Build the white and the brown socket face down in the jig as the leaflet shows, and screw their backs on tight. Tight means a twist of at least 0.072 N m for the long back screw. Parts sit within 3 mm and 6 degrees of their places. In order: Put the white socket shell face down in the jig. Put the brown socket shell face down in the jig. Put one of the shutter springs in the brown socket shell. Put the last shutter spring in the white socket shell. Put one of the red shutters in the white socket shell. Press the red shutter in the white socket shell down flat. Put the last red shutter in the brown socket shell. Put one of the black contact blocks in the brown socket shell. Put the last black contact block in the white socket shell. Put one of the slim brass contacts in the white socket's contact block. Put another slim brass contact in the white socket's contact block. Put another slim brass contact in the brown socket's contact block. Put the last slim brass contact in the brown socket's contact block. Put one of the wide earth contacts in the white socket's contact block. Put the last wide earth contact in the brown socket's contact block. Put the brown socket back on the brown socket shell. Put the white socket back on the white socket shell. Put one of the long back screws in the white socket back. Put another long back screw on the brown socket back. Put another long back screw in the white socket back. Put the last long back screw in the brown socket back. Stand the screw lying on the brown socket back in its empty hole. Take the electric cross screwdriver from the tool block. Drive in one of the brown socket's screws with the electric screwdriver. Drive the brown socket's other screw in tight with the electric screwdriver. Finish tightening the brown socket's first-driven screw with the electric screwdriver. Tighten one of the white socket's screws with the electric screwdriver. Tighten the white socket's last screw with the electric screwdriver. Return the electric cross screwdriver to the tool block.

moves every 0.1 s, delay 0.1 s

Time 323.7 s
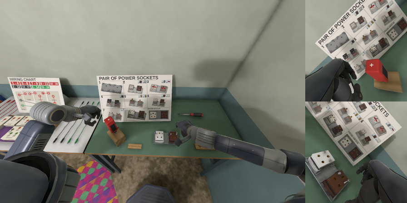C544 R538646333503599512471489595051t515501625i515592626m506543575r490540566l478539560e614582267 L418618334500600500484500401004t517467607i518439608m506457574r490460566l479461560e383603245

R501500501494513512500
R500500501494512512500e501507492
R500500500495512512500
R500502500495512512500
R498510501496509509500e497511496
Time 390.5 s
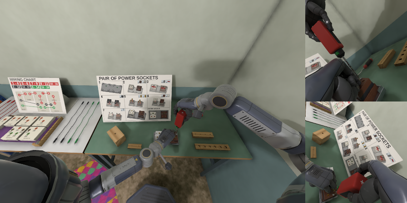C544 R533610337500600500431500572036t515520624i524570625m506571625r490543556l478542551e611578273 L529657332546574549449567446000t521456580i518453624m506456574r490460566l478462560e422633256

hold
hold
hold
Li499500500
R500499500 Li500501500
R502500502 Li499500500
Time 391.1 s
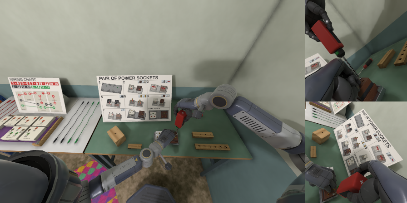C544 R534610337500600500431500572036t516520624i524571625m506571625r490543556l478542551e612578273 L529657332546574549449567446000t521456580i517452625m506456574r490460566l478462560e422633256

R502501502 Li500499500
hold
hold
hold
R499500499 Li499497501
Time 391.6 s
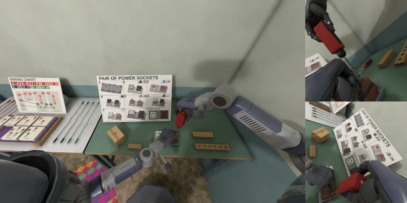C544 R535611338500600500431500572036t516520624i524571625m506571625r490543556l478542551e612579272 L529657332546574549449567446000t521456580i517453624m506456574r490460566l478462560e422633256

R499501499
R499502499
R499502499
hold
hold
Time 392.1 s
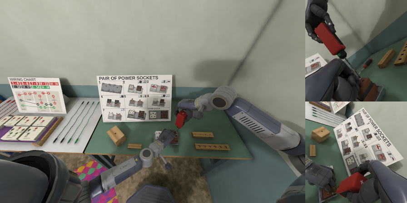C544 R535612338500600500431500572036t516520624i524571625m506571625r490543556l478542551e612580272 L529657332546574548449567446000t521456580i517452625m506456574r490460566l478462560e422633256

R499501499
R499502499
R499503499
R499503499500500500500
hold
Li500499500
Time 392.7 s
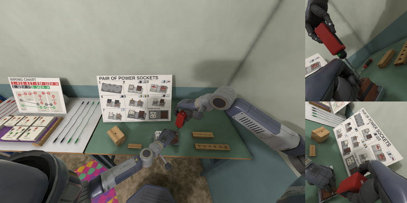C544 R535613338500600500431500573036t516520624i525571625m506571625r490543556l478542551e612580272 L529657332546574549449567446000t521456580i517452625m506456574r490460566l478462560e422633256

hold
hold
Li499497501
Li499498501
Li499498501
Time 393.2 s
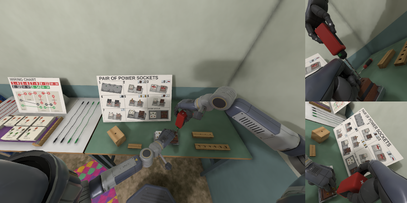C544 R535613338500600500431500572036t516520624i525570625m507571625r490543556l478542551e612580272 L529657332546574549449567446000t521456580i517452625m506456574r490460566l478462560e422633256

hold
hold
hold
hold
hold
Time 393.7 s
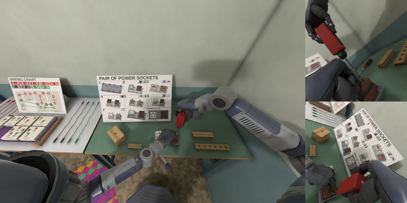C544 R535613338500600500431500572036t513520624i525570625m507572625r490543556l478542551e612580272 L529657332546574549449567446000t521456580i517452625m506456574r490460566l478462560e422633256

hold
hold
Rt509534489
R499502500
Rt511534489m498482494
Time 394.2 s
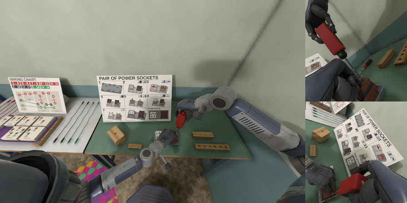C544 R535613338500600500431500572036t512520624i525570625m507572625r490543556l478542551e612580272 L529657332546574549449567446000t521456580i517452625m506456574r490460566l478462560e422633256

hold
R499501499
R499499499 L499503500
R499498500 L499504500e502500502
R499497500500500500500
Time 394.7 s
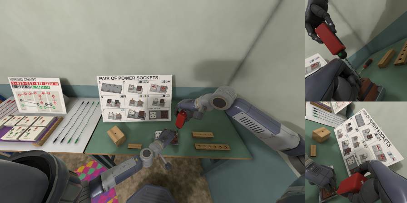C544 R535613338500600500430500572036t514520624i525570625m506572625r490543556l478542551e612580272 L529657332546574549449567446000t521456580i517452624m506456574r490460566l478462560e422633256

R499497500500497500500
R499497500500494500500
R498497499500493500500t508534488i497484495m499484494
R498497499500492500500
R498496499500493500500
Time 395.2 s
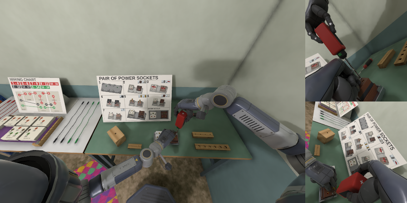C544 R535613337500600500424500565036t518520624i524571626m505571625r490543556l478542551e611581272 L529658332546574549449567446000t521456580i517452625m506456574r490460566l478462560e422633257

hold
R499494499t503534489i498482495m500485495
R499492499
R499490499
R498489499t502533489 Li500499500
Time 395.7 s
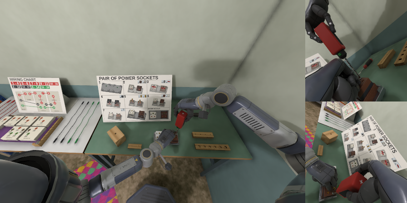C544 R535611338499600500421499561036t520520624i523571626m505570625r490543556l478542551e611581272 L529658332546574548449567446000t521456580i517451625m506456574r490460566l478462560e422633257

R499495499
R499498500500500499500t499533489e501496501 Li500499500
Re501498500 Li499497500
Li499496501
Rt499533489
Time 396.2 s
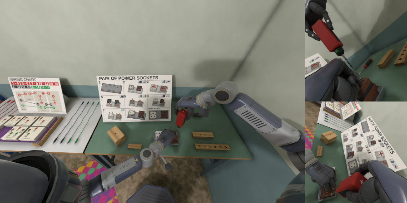C544 R535609338500600500421500561035t520520624i523571626m505570625r490543556l478542551e611579273 L529658332546574549449567446000t521456580i517452624m506456574r490460566l478462560e422633257

Li499496501
R497497500 L498501500i499496501
R491493503 L498495500
R484491504500501500500t499533489 L495491500500498500500i499496501
R476494503500504500500e492490516 L485491499500494500500i500498500
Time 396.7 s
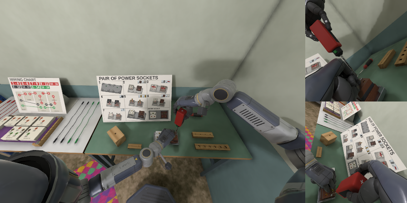C544 R532608339500600500421500561036t518520624i523571626m505571626r490543556l478542551e610578275 L529656332546574549449567446000t521456580i517451625m506456574r490460566l478462560e421632257

R470497500500506500500 L475495497500491500500i500501500
R467498498500507500500 L468498497500489500500e479490507
R468499498501507500500 L466500498500488500500e477487514
R471500498501507500500 L466500499500487500500e480488513
R476502498500505500500 L469501499500488500500e485490511
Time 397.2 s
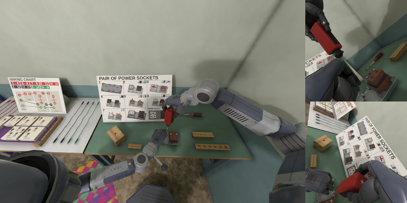C544 R517607339500600500429500570036t517520624i523571626m505571626r490543556l478542551e604573285 L514654332536575556460567437000t521456580i517452625m506456574r490460566l478462560e411628261

R483505496t500533489i499483495m500484494 L476505498500491500500e490493509
R491506495 L485507498500494500500e496497505
R496503496 L493508499
L498507499
hold
